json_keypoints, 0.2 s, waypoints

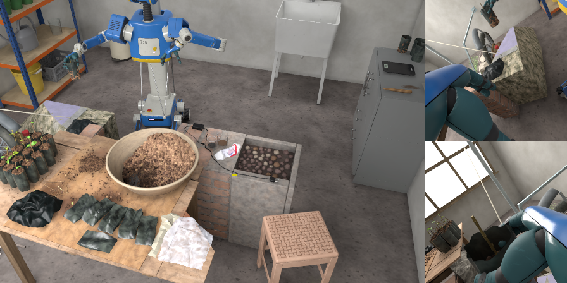R 355 -508 871, 84 48 -25, 50 -87 0, 59, tips 14 12 124, 21 89 127, 4 83 126. L 397 201 938, 0 1 -100, -17 98 1, 96, tips 15 12 123, 21 -106 124, 4 -106 125. Base. Camera 2689 584 2137, -77 -3 -63, -5 100 0
{"right": {"points": [254.2, -565.3, 901.0, 335.4, -473.2, 870.8, 374.7, -542.1, 870.7], "thumb": [14.4, 12.0, 124.3], "index": [21.1, 89.3, 126.8], "middle": [4.1, 83.3, 125.6]}, "left": {"points": [396.4, 200.0, 1058.1, 386.6, 257.8, 938.4, 406.7, 143.5, 937.8], "thumb": [15.2, 12.0, 123.1], "index": [21.2, -105.7, 124.2], "middle": [4.1, -106.2, 125.3]}, "base": [0.0, 0.0, 0.000]}

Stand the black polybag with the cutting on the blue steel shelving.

{"right": {"points": [256.5, -562.9, 902.4, 342.0, -478.7, 871.6, 372.5, -532.1, 871.5], "thumb": [15.4, 19.9, 124.3], "index": [21.1, 89.1, 126.8], "middle": [4.1, 74.5, 124.6]}, "left": {"points": [399.1, 202.8, 1056.5, 388.9, 260.1, 936.6, 409.1, 145.9, 936.5]}, "base": [-17.8, -5.6, -0.025]}
